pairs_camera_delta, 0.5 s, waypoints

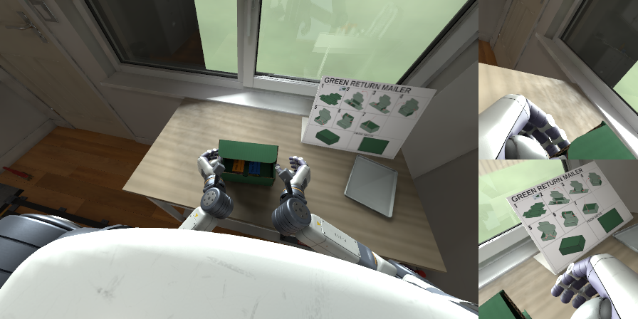R 163 14 571, -28 -38 88, 92 -37 13, 41, tips 15 19 124, 21 75 125, 4 75 125, -13 76 121, -27 78 110. L -79 -24 616, 39 -51 77, 91 35 -23, 0, tips 15 -38 124, 22 -53 125, 4 -53 125, -12 -59 121, -27 -50 110. Base. Head 10 57. Camera 1375, 0 -55 -84

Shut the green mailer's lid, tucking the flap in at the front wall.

R: position x=+7 y=-48 z=-18 rotation rx=-18.5 ry=+1.9 rz=-28.1 grip=+9 thumb thumb_x=+0 thumb_y=-4 thumb_z=+0 index index_x=+0 index_y=+5 index_z=+0 middle middle_x=+0 middle_y=+5 middle_z=+0 ring ring_x=+0 ring_y=+4 ring_z=+0 little little_x=+0 little_y=+5 little_z=+0 | L: position x=+0 y=+1 z=+1 rotation rx=-0.1 ry=+0.0 rz=+0.1 thumb thumb_x=+0 thumb_y=-8 thumb_z=-2 index index_x=-1 index_y=+7 index_z=-3 middle middle_x=+0 middle_y=+1 middle_z=+0 ring ring_x=+0 ring_y=+0 ring_z=+0 little little_x=+0 little_y=+0 little_z=+0 | base forward=+0 left=+0 turn_left=+0.0 | head pan=+0.1 tilt=-0.1
